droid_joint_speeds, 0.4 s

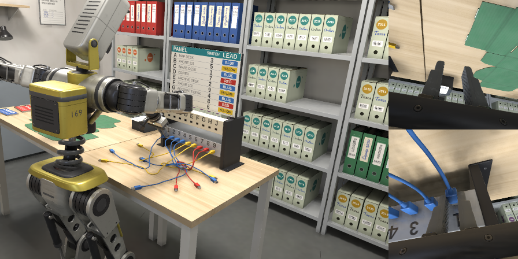R joints 79 7 -101 76 46 -73 91, 570 -3 93, 57 -9 -82, 17 98 1, 15. L joints 72 100 -80 129 75 -53 24, 379 378 185, 49 -9 -87, 18 98 0, 29. Torso joints 442. Base. Camera -805 -940 647, 84 46 -30, 50 -86 7

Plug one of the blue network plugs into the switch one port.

[-0.02, -0.05, 0.03, -0.24, 0.04, 0.11, -0.16, 1.00, 0.00, -0.02, 0.00, -0.02, 0.00, 0.00, 0.00, 0.74, 0.000, 0.000, 0.000, 0.000]
